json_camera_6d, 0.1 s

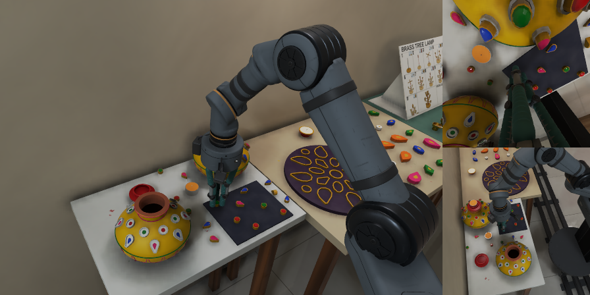R -11 141 893, -8 80 60, 76 -34 55, 14. Base. Camera 1426, 7 -80 -59
{"arm": {"position": [-0.011, 0.141, 0.893], "rotation": [-0.645, -0.494, 0.583, 0.760, -0.340, 0.554], "gripper": 0.014}, "base": [0.000, 0.000, 0.000]}

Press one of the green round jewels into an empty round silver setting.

{"arm": {"position": [-0.012, 0.135, 0.884], "rotation": [-0.645, -0.498, 0.580, 0.759, -0.330, 0.561], "gripper": 0.000}, "base": [0.000, 0.000, 0.000]}
